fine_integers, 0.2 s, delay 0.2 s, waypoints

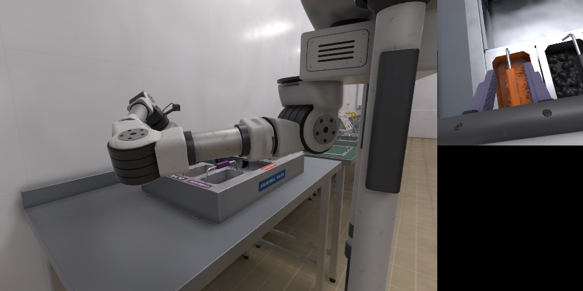R 715 -124 160, -13 -66 -74, -98 18 0, 40. Base. Camera 151 528 312, 51 -84 -17, -86 -52 -2
71547,-12370,16009,15997,-19199,6164,3969,0,0,0

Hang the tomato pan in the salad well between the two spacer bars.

68760,-21405,17096,15992,-19191,6140,3969,1,-5,0
